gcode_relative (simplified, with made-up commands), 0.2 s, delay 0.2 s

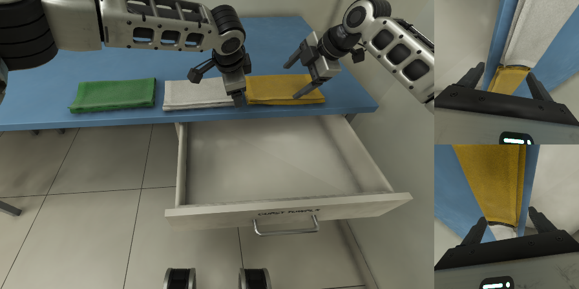R 617 -220 889, 33 34 -88, -89 -20 -41, 90. L 579 -47 888, 44 -17 -88, 89 19 40, 90. Base. Head 0 52. Camera 115 1 1222, 62 0 -79, 0 -100 0

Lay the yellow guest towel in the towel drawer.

T2 G91 G1 X-0.2 Y-0.7 Z-0.1
M100 (base) 0.0 0.0 -3.6
